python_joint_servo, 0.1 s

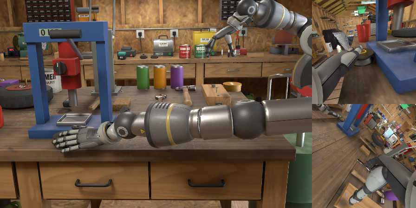R joints 78 117 -8 119 111 -70 23, 554 -389 219, 0 0 -100, 100 0 0, 81, tips 13 -10 103, 18 89 104, 3 90 105, -11 90 102, -24 88 86. L joints 126 2 -97 22 107 -19 31, 1014 -2 -8, 30 -60 -74, -95 -17 -25, 28, tips 47 -87 62, 23 -121 80, -5 -134 78, -15 -121 82, -33 -104 71. Torso joints 81. Camera 755 914 368, 5 -96 -26, -100 -4 -2
right.servo_j([1.356, 2.048, -0.148, 2.078, 1.935, -1.222, 0.405])
right.gripper.move(0.081)
right.move_thumb(0.013, -0.010, 0.103)
right.move_index(0.018, 0.089, 0.104)
right.move_middle(0.003, 0.090, 0.105)
right.move_ring(-0.011, 0.090, 0.102)
right.move_little(-0.024, 0.088, 0.086)
left.servo_j([2.191, 0.031, -1.695, 0.390, 1.861, -0.331, 0.537])
left.gripper.move(0.028)
left.move_thumb(0.047, -0.087, 0.062)
left.move_index(0.023, -0.121, 0.080)
left.move_middle(-0.005, -0.134, 0.078)
left.move_ring(-0.015, -0.121, 0.082)
left.move_little(-0.033, -0.104, 0.071)
torso.move(0.081)

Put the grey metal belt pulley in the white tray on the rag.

right.servo_j([1.357, 2.047, -0.150, 2.076, 1.935, -1.222, 0.403])
left.servo_j([2.195, 0.033, -1.699, 0.413, 1.858, -0.338, 0.532])
left.gripper.move(0.025)
left.move_index(0.022, -0.119, 0.083)
left.move_middle(0.006, -0.128, 0.087)
left.move_little(-0.033, -0.105, 0.070)
